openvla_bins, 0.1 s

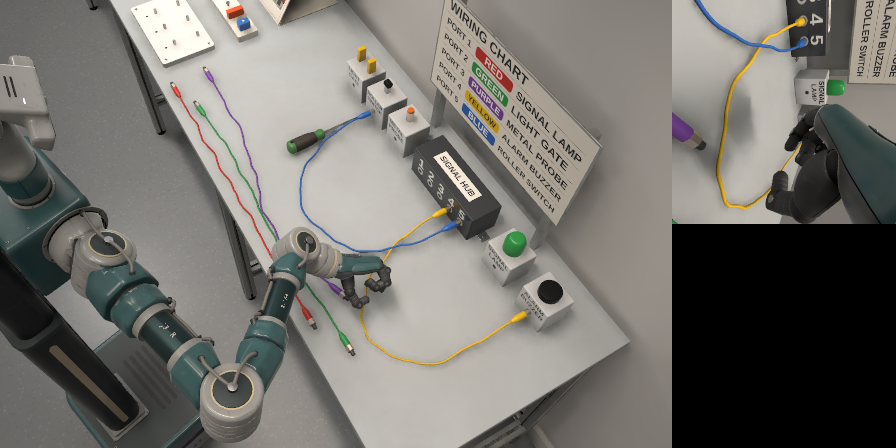R 82 152 1346, 43 83 35, 77 -54 34, 14, tips 17 27 106, 17 67 108, 7 43 74, -10 40 66, -21 39 59. Base. Camera 1300, 0 -52 -86

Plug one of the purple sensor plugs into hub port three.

128 128 128 128 128 128 37 128 128 128 128 128 128 128 128 128 128 128 128 128 128 128 124 149 128
